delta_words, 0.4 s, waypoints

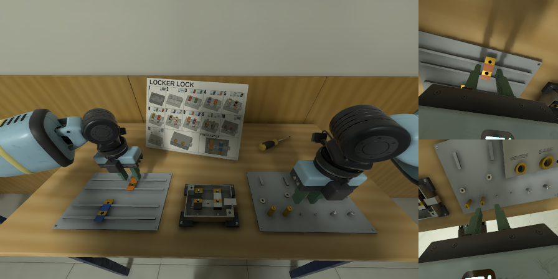R 242 342 175, 0 100 0, 100 0 1, 29. L -266 404 284, 0 100 0, 100 0 0, 34. Base. Head 0 40. Camera 445, 0 64 77, 100 0 0

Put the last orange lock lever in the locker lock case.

R near 1 L down 16 tipaway 1 cw 1 B500500500
